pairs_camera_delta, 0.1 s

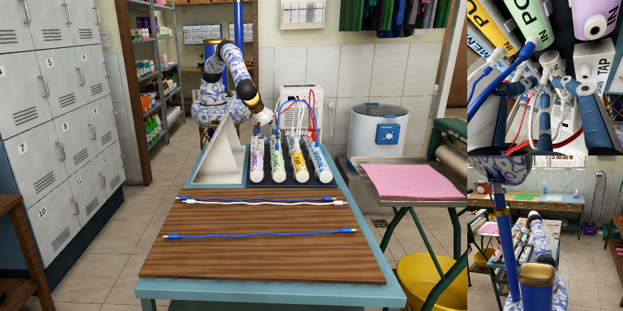R 166 -85 1342, 48 66 59, -59 -26 77, 27, tips 0 -23 146, 18 11 147, -18 10 146. Base. Camera 1345, -4 -93 -37

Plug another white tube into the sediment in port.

position x=-14 y=-35 z=-17 rotation rx=-1.3 ry=-3.7 rz=-1.4 grip=-1 thumb thumb_x=+0 thumb_y=+2 thumb_z=+0 index index_x=+0 index_y=+0 index_z=+0 middle middle_x=+0 middle_y=+0 middle_z=+0
